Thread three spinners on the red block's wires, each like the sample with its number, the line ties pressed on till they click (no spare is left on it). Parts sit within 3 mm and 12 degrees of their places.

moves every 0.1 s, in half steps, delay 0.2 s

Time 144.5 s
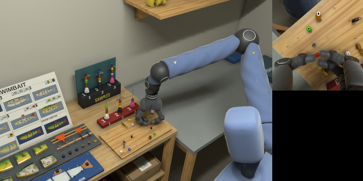C536 R528762532499600500400499502006t500483658i515513660m485510660e633647552

Rt500506498i500495499m500499499
Rt500504498
Rm500498499
Rt500503498i500495498
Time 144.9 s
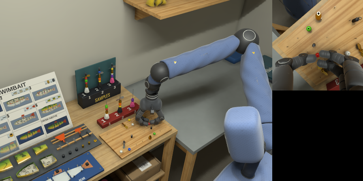C536 R528762532499600500400499502002t500486658i515513660m485508659e633647552

Rm500499500
Rt500503499
R501498498
R501494498
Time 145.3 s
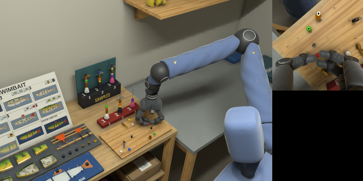C536 R528762532499600500400499502001t500486657i515513659m485507658e633647552

R499488497
R499482497e504490493
R490468497e497482487
R475448496e487476482
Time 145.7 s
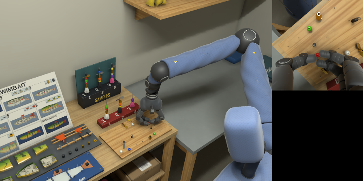C536 R528761532499600500400499502001t500486658i515512660m485507658e633647551

R453436501e467472477
R429434503e445472472
R416436503e431458454
R411438503e425446440
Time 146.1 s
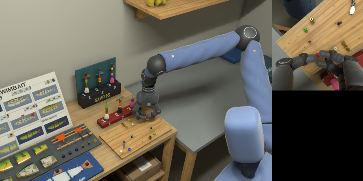C536 R521750533499600500400499502001t500486658i515512660m485507658e630641547

R411436503e426456443
R412436505e425474454
R412440505e421484456
R411442505e419488453
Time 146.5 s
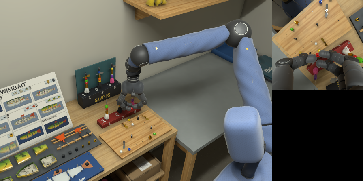C536 R502737534500600500400500502001t500486658i515512660m485507658e614631536

R409450504e412494452
R409466504e409502454
R420484503
R445498502
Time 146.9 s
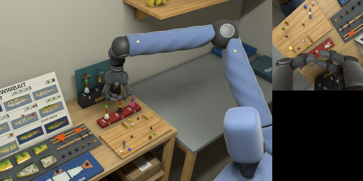C536 R483726536500600499400500502001t500486658i515512660m485507658e597628525

R471504499
hold
hold
hold
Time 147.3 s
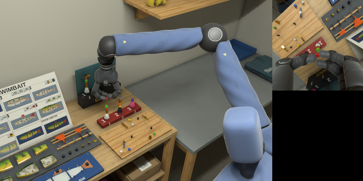C536 R473726536500600500400500502001t500486658i515512660m485507658e584630519

hold
R499500497
R499502497
R500504496
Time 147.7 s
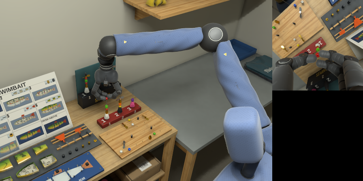C536 R473726536500600500400500502001t500486658i515512660m485507658e585630520

R500506496
R499508497
R499510497
R499506497
